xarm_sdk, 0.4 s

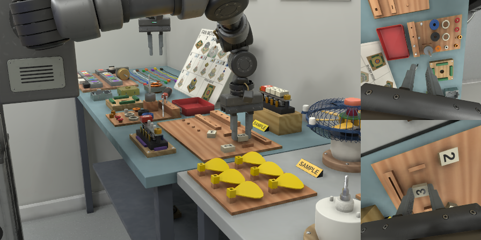R 577 -102 878, 0 0 -100, -100 1 0, 31. L 451 350 1073, 0 0 -100, -95 31 0, 24. Base. Camera 69 -1175 1274, 28 92 -28, 95 -30 -3
right.set_servo_cartesian([576.9, -102.2, 878.3, 179.9, 0.0, -90.6])
right.set_gripper_position(243)
left.set_servo_cartesian([450.6, 350.1, 1073.4, 179.7, 0.1, -107.9])
left.set_gripper_position(183)
base.move(0.0, 0.0, 0.0)

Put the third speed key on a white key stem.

right.set_servo_cartesian([565.4, -100.5, 940.3, 179.9, 0.0, -90.6])
right.set_gripper_position(0)
left.set_servo_cartesian([450.4, 350.1, 1073.5, 179.7, 0.1, -107.9])
